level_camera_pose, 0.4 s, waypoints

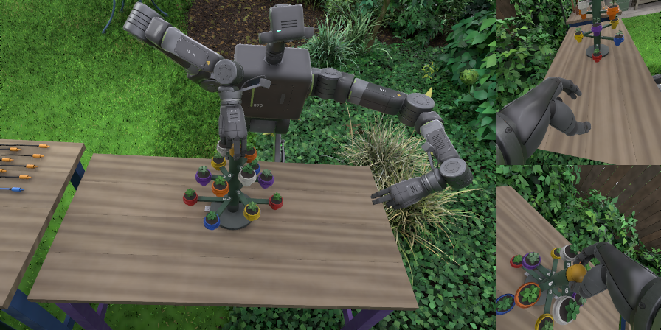R 16 668 662, 0 100 1, 18 1 -98, 34, tips 14 22 124, 24 70 125, 6 71 125, -10 41 57, -22 41 52. L 517 818 626, -18 91 37, 90 0 43, 60, tips 15 -9 124, 24 -84 125, 6 -84 125, -10 -40 66, -21 -39 59. Base. Camera 998, 5 74 67, 100 -7 0
R504667416500600501518501402034t500500500i500500500m500500500r500500500l500500500 L629704406482591537590500543060t500500500i500500500m500500500r500500500l500500500 B500500500

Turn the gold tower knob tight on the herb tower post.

R503667416500600500432500427019t501523494i498487497m499485495r500502499 L629704406482591537590500543059m500501500
